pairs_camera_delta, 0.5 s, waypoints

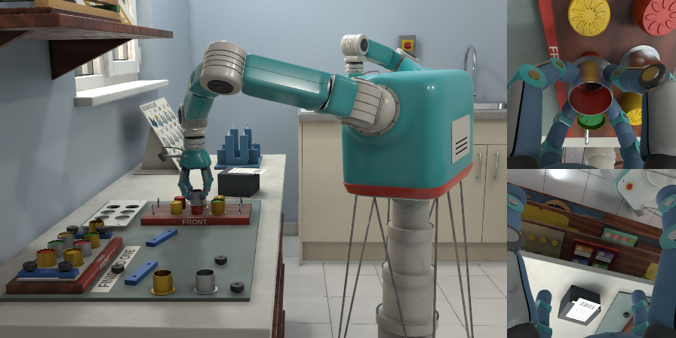R 330 -189 1902, 2 98 20, -53 18 -83, 126, tips 0 -73 123, 72 0 123, 0 72 123, -72 0 123. L -154 69 1563, 2 98 20, -67 -14 73, 32, tips 0 23 123, 24 0 123, 0 -23 122, -22 0 122. Base. Camera 457, -2 -98 -20

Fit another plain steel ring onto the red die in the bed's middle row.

R: position x=+0 y=+0 z=+0 | L: position x=+1 y=+28 z=+5 rotation rx=+0.0 ry=+0.0 rz=+0.0 grip=-14 thumb thumb_x=+0 thumb_y=-12 thumb_z=-5 index index_x=-19 index_y=+0 index_z=-8 middle middle_x=+0 middle_y=+17 middle_z=-9 ring ring_x=+17 ring_y=+0 ring_z=-8
